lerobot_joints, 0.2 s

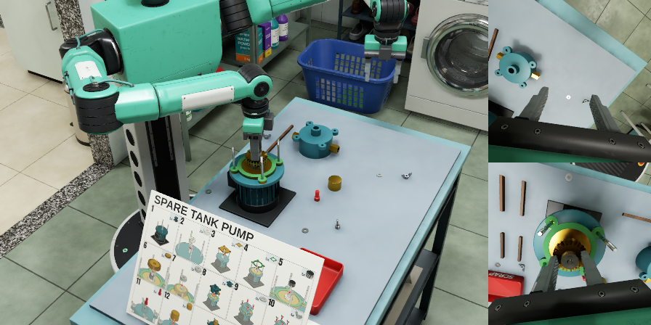R joints 102 17 -97 99 -79 85 -146, 529 17 190, 0 0 -100, -73 68 0, 37. L joints 118 70 -106 102 101 -98 -13, 536 449 261, 0 0 -100, 70 71 0, 68. Torso joints 630. Base. Camera 1564 -676 1123, -67 42 -61, 56 83 -4
{"right_j1.pos": 101.9, "right_j2.pos": 16.9, "right_j3.pos": -96.6, "right_j4.pos": 99.4, "right_j5.pos": -79.2, "right_j6.pos": 85.1, "right_j7.pos": -145.6, "right_grip.pos": 34, "left_j1.pos": 117.9, "left_j2.pos": 70.3, "left_j3.pos": -106.3, "left_j4.pos": 102.0, "left_j5.pos": 100.9, "left_j6.pos": -97.9, "left_j7.pos": -13.4, "left_grip.pos": 62, "t1.pos": 630.1, "forward.pos": 0.0, "left.pos": 0.0, "turn_left.pos": 0.0}

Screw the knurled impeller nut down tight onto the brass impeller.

{"right_j1.pos": 101.9, "right_j2.pos": 16.8, "right_j3.pos": -96.5, "right_j4.pos": 99.3, "right_j5.pos": -79.1, "right_j6.pos": 85.1, "right_j7.pos": -145.8, "right_grip.pos": 34, "left_j1.pos": 117.9, "left_j2.pos": 70.3, "left_j3.pos": -106.3, "left_j4.pos": 102.0, "left_j5.pos": 100.9, "left_j6.pos": -97.9, "left_j7.pos": -13.4, "left_grip.pos": 62, "t1.pos": 630.1, "forward.pos": 0.0, "left.pos": 0.0, "turn_left.pos": 0.0}
